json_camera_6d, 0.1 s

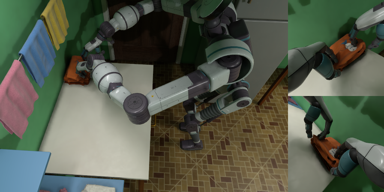R -389 -271 1565, -22 66 72, -85 24 -47, 45, tips 21 25 153, 30 91 155, 6 91 155. L -386 -145 1463, 0 47 88, 96 23 -12, 31, tips 22 -32 154, 30 -84 154, 6 -84 154. Base. Camera 1963, 1 -59 -81
{"right": {"position": [-0.389, -0.271, 1.565], "rotation": [0.484, 0.712, -0.509, -0.848, 0.239, -0.473], "gripper": 0.045, "thumb": [0.021, 0.025, 0.153], "index": [0.030, 0.091, 0.155], "middle": [0.006, 0.091, 0.155]}, "left": {"position": [-0.386, -0.145, 1.463], "rotation": [0.266, -0.851, 0.452, 0.964, 0.235, -0.124], "gripper": 0.031, "thumb": [0.022, -0.032, 0.154], "index": [0.030, -0.084, 0.154], "middle": [0.006, -0.084, 0.154]}, "base": [0.000, 0.000, 0.000]}

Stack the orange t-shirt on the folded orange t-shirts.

{"right": {"position": [-0.388, -0.271, 1.565], "rotation": [0.484, 0.712, -0.509, -0.848, 0.239, -0.473], "gripper": 0.045, "thumb": [0.022, 0.024, 0.154], "index": [0.030, 0.091, 0.155], "middle": [0.006, 0.090, 0.155]}, "left": {"position": [-0.385, -0.144, 1.462], "rotation": [0.266, -0.851, 0.452, 0.964, 0.235, -0.124], "gripper": 0.031, "thumb": [0.022, -0.033, 0.154], "index": [0.030, -0.084, 0.154], "middle": [0.006, -0.084, 0.154]}, "base": [0.000, 0.000, 0.000]}
